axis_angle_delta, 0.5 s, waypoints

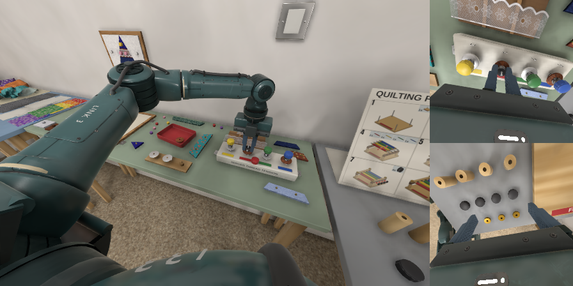R 314 -475 141, 0 0 -100, 0 -100 0, 110. L 514 54 67, -1 0 -100, 1 -100 0, 17. Base. Head 21 40. Camera 109 30 406, 72 27 -64, 35 -94 0

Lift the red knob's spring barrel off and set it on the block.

right position: 0.0 0.0 0.0
left position: 0.0 0.0 1.7; rotation: -0.59 -0.25 0.77 0.1; gripper: 0.9
base: 0.0 0.0 0.0
